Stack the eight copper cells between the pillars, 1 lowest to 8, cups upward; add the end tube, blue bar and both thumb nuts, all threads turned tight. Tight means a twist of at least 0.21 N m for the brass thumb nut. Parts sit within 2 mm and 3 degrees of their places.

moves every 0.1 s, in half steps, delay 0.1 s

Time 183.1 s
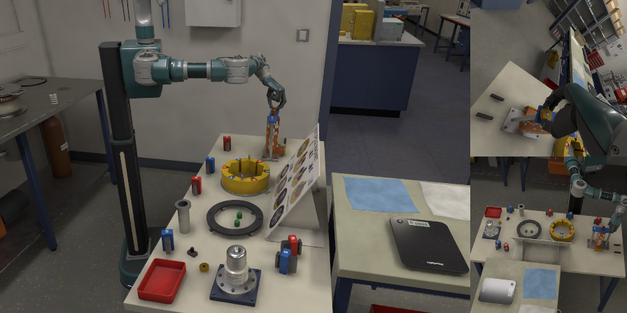C526 R549637669493599485592500460019t512531624i523562625m507567625r490540562l479540556e501580607

R497498498498528499500r500500497l500500498
R495498497499520502500t509526490l500500498
R496500495499514502500t510523491r500501497l500500498
R495506497500512500500t505520492m499486495l500501498
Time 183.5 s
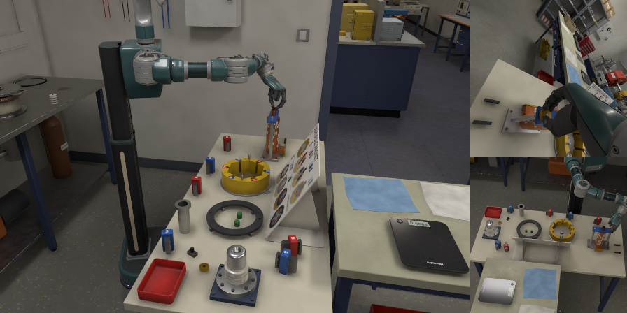C526 R550637669491599486584500445012t512536622i523561624m506566625r490540559l479540553e501581612

R493504495500512500500t506522491i499490497m499486495
R493504495499510502500
R493506495499510502500m499485495r499501499l500501499
R492506497499510502500e498500511
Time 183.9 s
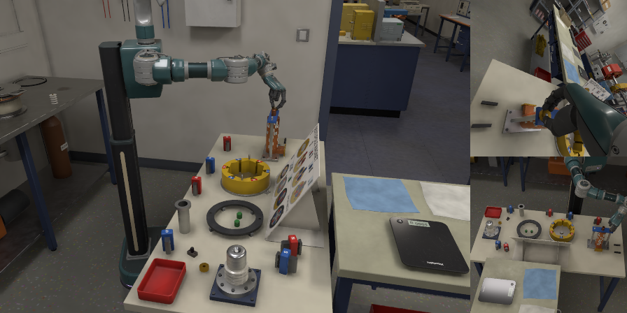C526 R550636669490599487579500439011t511536623i524559624m507565625r490541557l479541552e500582614

R492506497499510502500
R492506497499510502500t507522490m498485494r500502499
R492506497501510503500
R491506496501512503500
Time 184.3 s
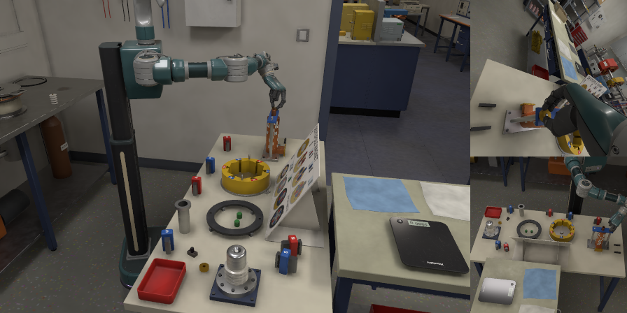C526 R550637669490599487575499434010t510537622i524559624m507566625r490543556l478542551e500581616

R491506496499512502500
R496498499500496500500
hold
hold
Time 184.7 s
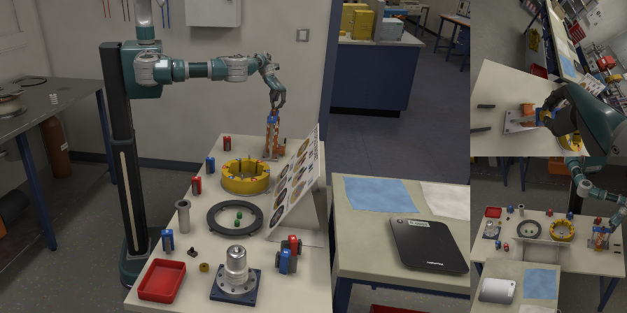C526 R550636668490599487575499433010t511536622i524558624m506565625r490543556l478542551e500581617

hold
hold
R497498501500500500500
hold
hold
hold
R497498501500500500500
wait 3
Rt507521491m500486494
Rt506513496i499498499m500491497r500498502l500499501
Rt505497500i500507501m500500499r500496504l501499503
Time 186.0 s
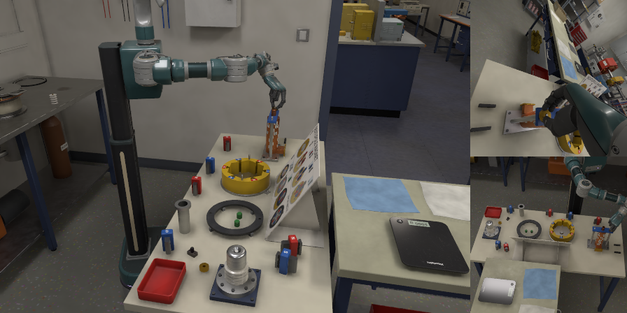C526 R550636668490599487575499434010t511536623i524558624m506565625r490543556l478542551e500581616

Rt504486502i501513502m500506500r500499506l501498508
Rt504484502i501514502m500507500r500499505l500498505
Rt503483502i500509501l500499503
Rt501493501i499503500r500500502l500500502
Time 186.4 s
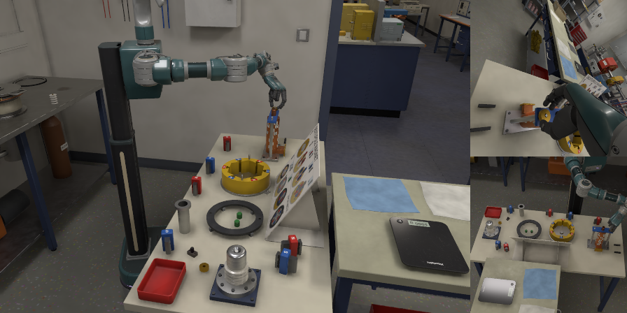C526 R550636668490599487575499434032t515524624i525571626m506571625r490541562l478539557e500581616

Rt500499500i499500500r500500502
Rt499502500r500500502
Rr500500502l501500501
R497500501500496500500r500500502
R496500499500486500500t500501500
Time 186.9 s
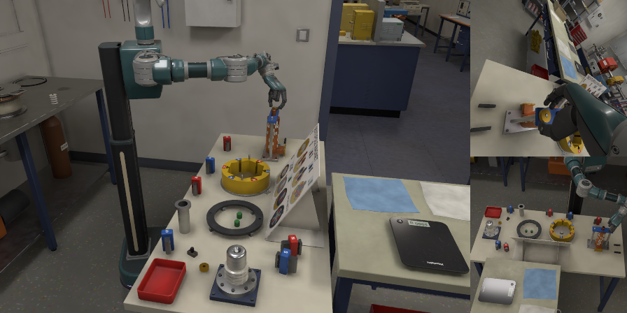C526 R550636668490599487575499434036t515521625i524572626m506572625r490540565l479539559e500581617

R496500499500474500500
R496500499500466500500
R494500501499464502500
R494500501501464503500
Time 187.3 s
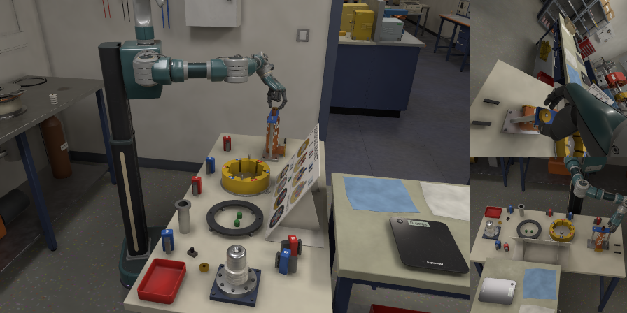C526 R550637668492599485587499450035t515522625i524572626m506572625r490540566l479539559e501581612

R496500502502464501500
R494502501500466500500
R494502501500466500500e502494470
R494500501500466500500
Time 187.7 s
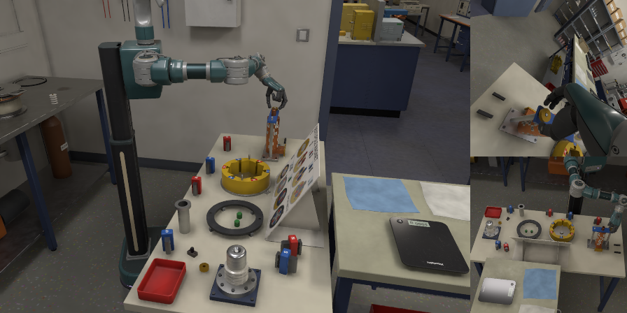C526 R549637668496599484597500474035t515522625i524572626m506572625r490540566l479539559e501580605

R494500501500464500500
R496502499502464501500
R497500501502468501500
R496500502500482500500
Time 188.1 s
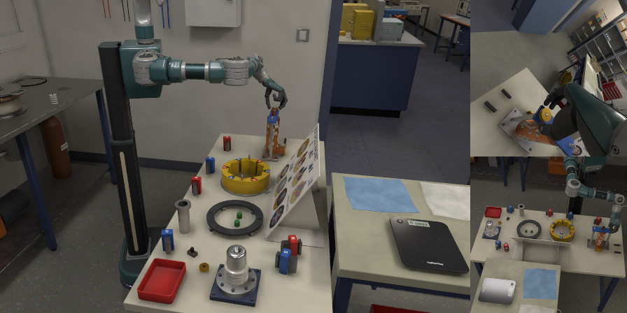C526 R549637668500599483600500501035t515522625i524572626m506572625r490540566l479539559e500579597

hold
hold
hold
hold
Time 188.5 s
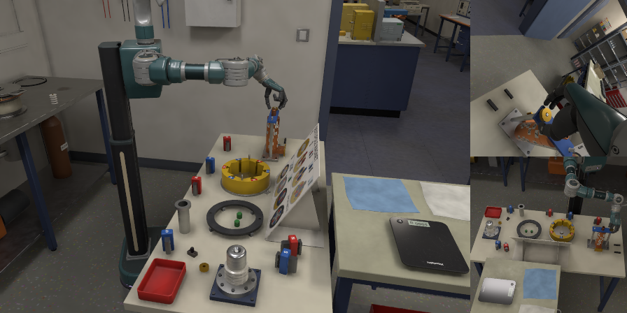C526 R549637668501599483600500505035t515522625i524572626m506572625r490540566l479539559e500579595

hold
R498498499
hold
R497500501
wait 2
R497498501t500501500i500498500
Rt500506500i500494500m500495500
R496498502
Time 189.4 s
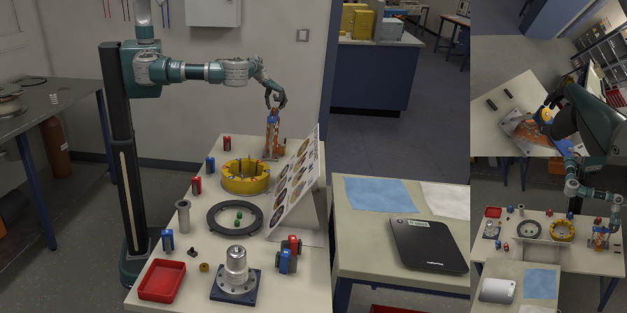C526 R549637668501599483600500505035t515522625i524572626m506572625r490540566l479539559e500580595

R498498503t500506500i500494500m500495500
R498498503t500505500i500494500m500495500
Rt500500499i500499500m500495500
Rt500503499i500497499m500499500
